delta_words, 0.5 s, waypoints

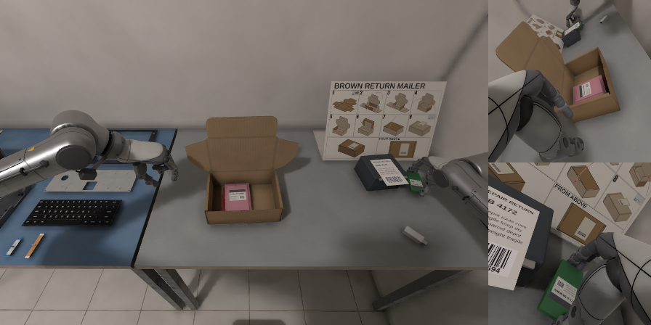R 616 628 489, 1 100 3, 21 -3 98, 84, tips 11 3 134, 25 105 137, 7 103 135, -11 44 66. L -222 485 384, 8 100 3, -93 8 -37, 19, tips 14 -26 134, 17 -76 136, 7 -47 80, -11 -44 71. Base. Head 0 47. Camera 659, 0 73 68, 100 0 0

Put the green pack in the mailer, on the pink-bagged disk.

R up 26 tipaway 0 close 15t499513500i500499500m500488499r500501495 L near 1 tipaway 0 open 1t500499500i499500500m500500500r500500500 B500500500
